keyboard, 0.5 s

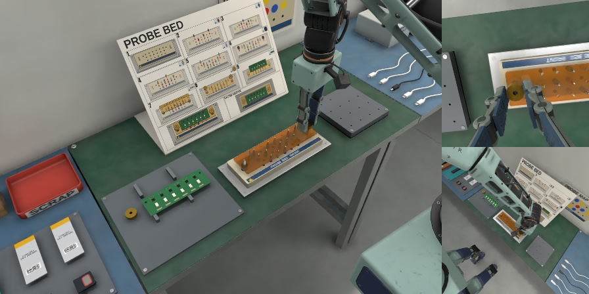R 185 614 665, 0 100 0, -73 0 -68, 25. Base. Camera 690, -4 72 69, 100 5 0

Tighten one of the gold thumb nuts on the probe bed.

> z10
